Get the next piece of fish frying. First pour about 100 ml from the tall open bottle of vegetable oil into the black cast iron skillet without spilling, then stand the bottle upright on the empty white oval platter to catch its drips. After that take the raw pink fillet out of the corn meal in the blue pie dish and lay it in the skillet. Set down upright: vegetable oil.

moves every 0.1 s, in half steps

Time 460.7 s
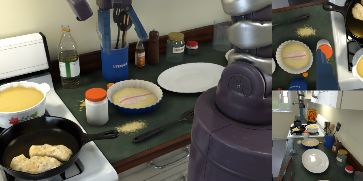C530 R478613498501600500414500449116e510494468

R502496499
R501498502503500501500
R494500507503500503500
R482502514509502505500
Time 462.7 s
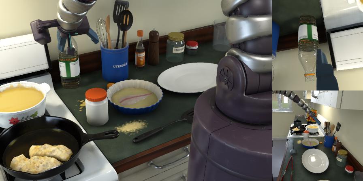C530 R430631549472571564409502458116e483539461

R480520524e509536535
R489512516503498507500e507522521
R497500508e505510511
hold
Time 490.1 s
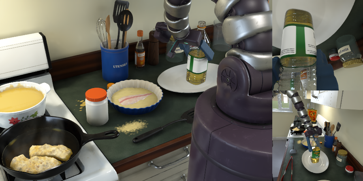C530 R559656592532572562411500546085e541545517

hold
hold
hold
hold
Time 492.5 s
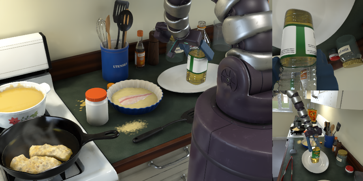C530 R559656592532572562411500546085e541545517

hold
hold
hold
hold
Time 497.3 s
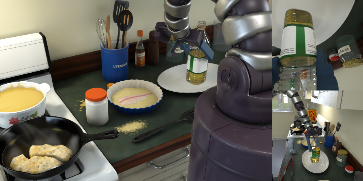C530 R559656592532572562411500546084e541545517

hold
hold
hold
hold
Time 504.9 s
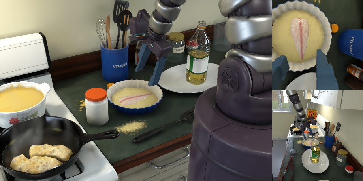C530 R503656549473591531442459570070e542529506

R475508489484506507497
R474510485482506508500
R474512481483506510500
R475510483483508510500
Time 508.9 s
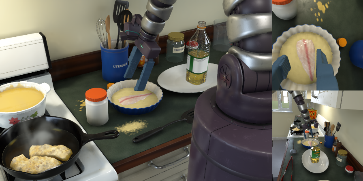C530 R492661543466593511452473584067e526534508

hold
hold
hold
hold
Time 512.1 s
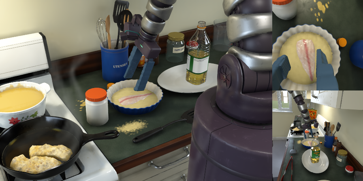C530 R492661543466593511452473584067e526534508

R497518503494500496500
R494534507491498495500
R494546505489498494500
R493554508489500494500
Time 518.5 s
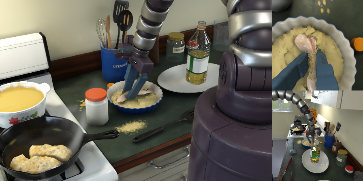C530 R490683546473596498450488586018e525557518

hold
hold
hold
hold
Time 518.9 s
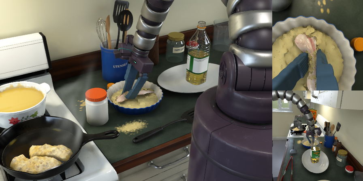C530 R490683546473596498450488586017e525557518

R500500496500500500504
hold
R500500496500500500490
hold
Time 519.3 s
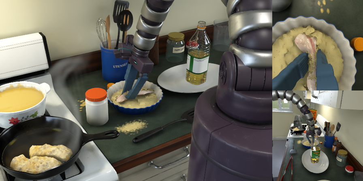C530 R490683546473596498450488586017e525557518

R500500496500498500496
hold
R502498495
R502494495
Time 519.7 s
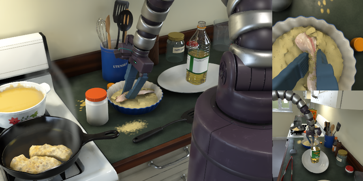C530 R490683546472596497450488586017e525557518

R500486496
R499474494502500499500
R502458490504500500504
R508442483505500502500
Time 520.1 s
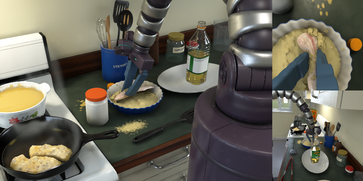C530 R490678546471596500450485585016e524552516

R512426477509500505500
R513414470511500506500
R513412470512500503500
R512420473512498503500
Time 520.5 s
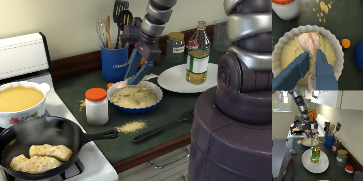C530 R493661541465593510452473584017e526534507

R510438483510498502500
R506456489505498502500
R504474489503498501500e499482483
Re496494491
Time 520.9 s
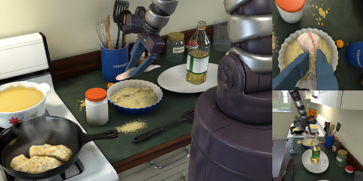C530 R494651538463592515452467581017e529525501

hold
hold
hold
hold
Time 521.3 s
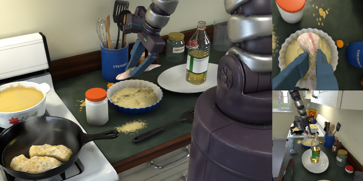C530 R494651538463592515452467581017e529524501

hold
R503496497
hold
hold
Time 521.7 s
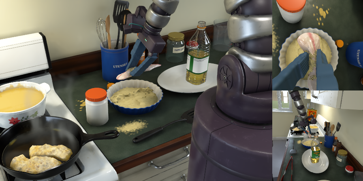C530 R494651538463592515452467581017e529524501

hold
hold
hold
hold
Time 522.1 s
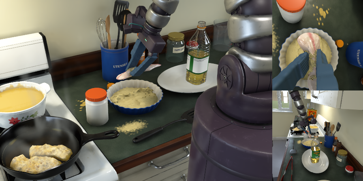C530 R494651538463592515452468581016e529524501

hold
hold
hold
hold
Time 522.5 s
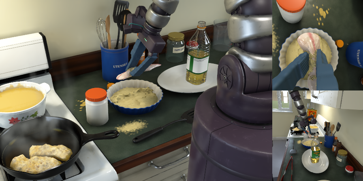C530 R494651538463592515452468581016e529524501

hold
hold
hold
hold
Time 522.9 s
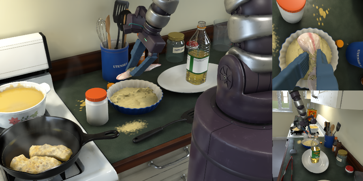C530 R494651538463592515452468581016e529524501

hold
hold
hold
hold
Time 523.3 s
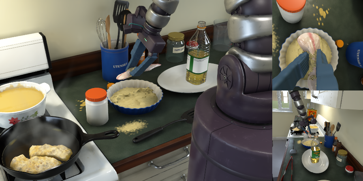C530 R494651538463592515452467581016e529524501

hold
hold
hold
hold
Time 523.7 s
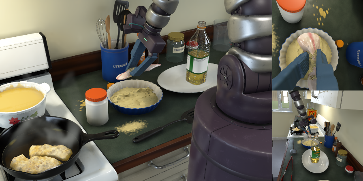C530 R494651538463592515452468581016e529524501

hold
hold
hold
hold
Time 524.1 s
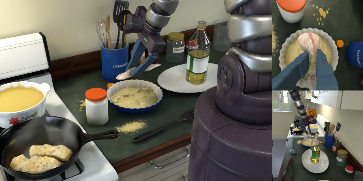C530 R494651538463592515452467581016e529524501

hold
hold
hold
hold
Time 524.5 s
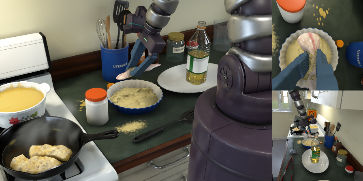C530 R494651538463592515452467581016e529524501

hold
hold
hold
hold
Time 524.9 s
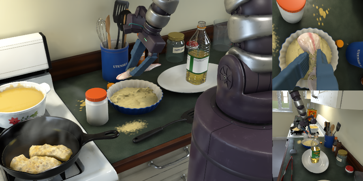C530 R494651538463592515452468581016e529524501

hold
hold
hold
hold
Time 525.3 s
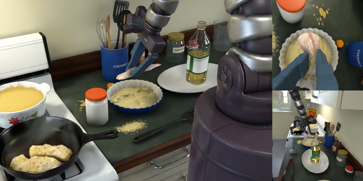C530 R494651538463592515452467581016e529524501

hold
hold
hold
hold
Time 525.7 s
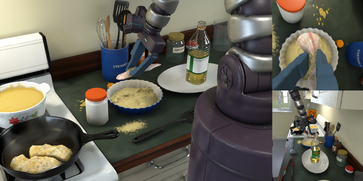C530 R494651538463592515452468581016e529524501

hold
hold
hold
hold
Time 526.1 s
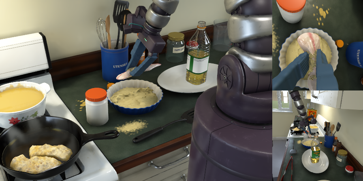C530 R494651538463592515452468581016e529524501

hold
hold
hold
hold
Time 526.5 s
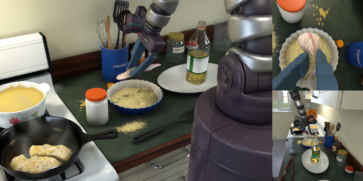C530 R494651538463592515452468581016e529524501

hold
R495490489500502500500
R490482478
R481470458501504502500
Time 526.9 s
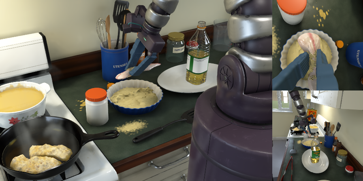C530 R493649536463592515453467582016e529522499

R469464441499506503500
R455466428496508502500
R439470427495508502500
R427486425492510501500
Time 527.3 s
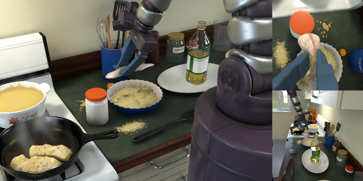C530 R486643524461591517458466584016e527515490

R419496427490510502500e426498452
R414500429491510504500e427504454
R414502429491510504500e433506458
R413502427489510505500e434508455
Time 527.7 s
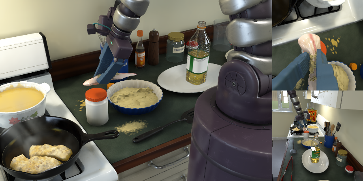C530 R465643507462591514466472590016e511515479

R414502431491510504500e432508451
R414502431491510504500e433510449
R413500432491510504500e433510444
R413500434492510506500e436514441
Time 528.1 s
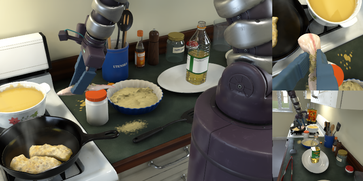C530 R447644492462592511474478594016e495517466

R414502435492510506500
R423510440491508504500
R431522450492506501500
R443540462493504499500
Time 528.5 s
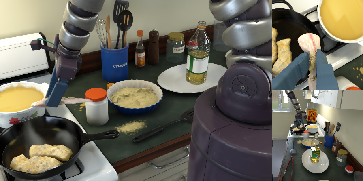C530 R430648479462592507481484597016e480523451

R457556467494502496500
R462560473494502496500
R470564478496500495500
R475554487497498499500
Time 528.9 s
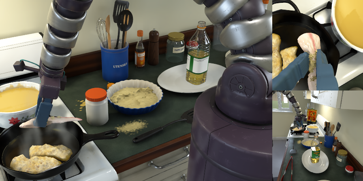C530 R423662472468595504481489598016e471537447

R486546493498500501500
R493534499
R498526501499500503500
R503516501
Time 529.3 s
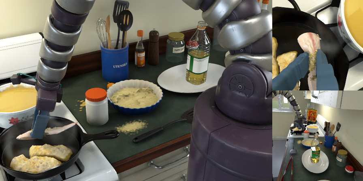C530 R420672470469595503481491598016e468545450

R503510503500500500500
hold
hold
hold
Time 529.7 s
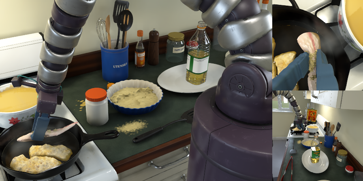C530 R420674470469595503481491598016e468546451

hold
hold
hold
R503498501500500500516
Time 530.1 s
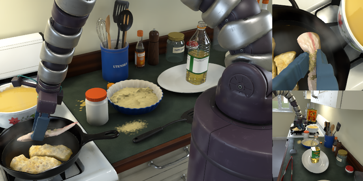C530 R420674470469595503481491598016e468546451

R502498504500500500528
R501496506
R501494508
R504488505
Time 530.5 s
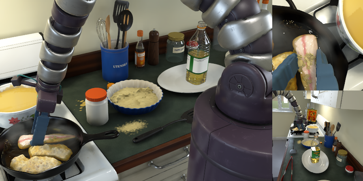C530 R419674471469595503481491598045e468547452

R504478500
R504462498
R505448496500500500521
R509436496
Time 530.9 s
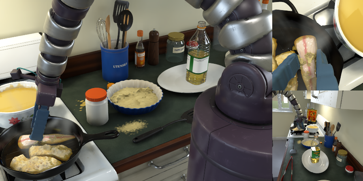C530 R420667471469595502481491598046e469541450

R513424494501500502540
R526418490502500505531
R543418483502500505537e539428465
R554414478505500506500e550422469
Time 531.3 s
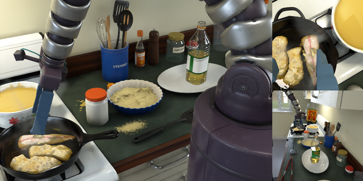C530 R423653470465594503481489598094e476525446

R561416479506500508500e568418485
R561424475505502506500e574426498
R551434482504502505500e567442498
R534454489503500503500e547462492
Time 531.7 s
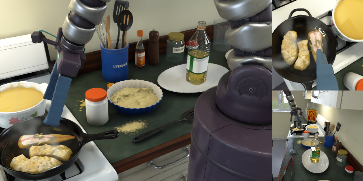C530 R437634464457590507483484597116e495509451

R526474495503500501500e526478489
R513486501e504488480
R509496500e490494478
Re487500482
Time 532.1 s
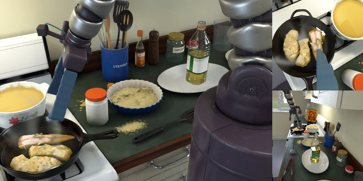C530 R439631463456590508483483597116e500506451

hold
hold
hold
R504498498
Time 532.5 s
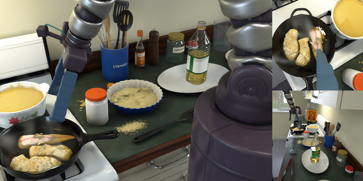C530 R440631463457590508483483597116e499506450

hold
hold
hold
hold
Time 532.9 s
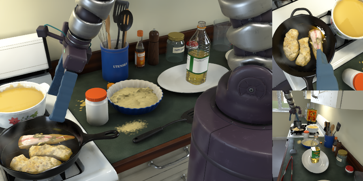C530 R440631463457590508483483597116e499506450

hold
hold
hold
hold
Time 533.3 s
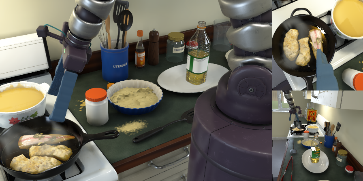C530 R440631463457590508483483597116e499506450

hold
hold
hold
hold
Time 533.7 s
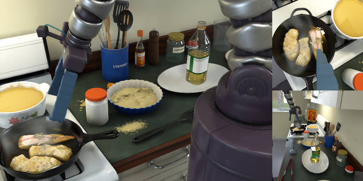C530 R440631463457590508483483597116e499506450

done
